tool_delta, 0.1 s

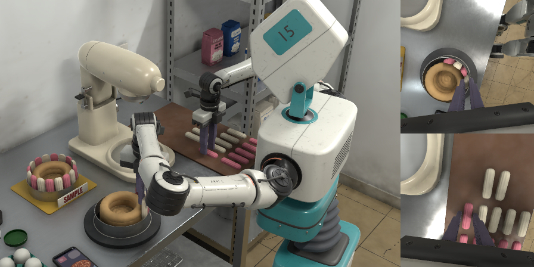R 66 1175 1754, 0 100 0, 63 0 77, 32. L -122 1097 1358, 0 100 -1, 96 0 -29, 12. Camera 1204, 2 54 84, 100 -3 0

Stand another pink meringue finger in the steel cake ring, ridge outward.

R500500505 L500500514500500500499
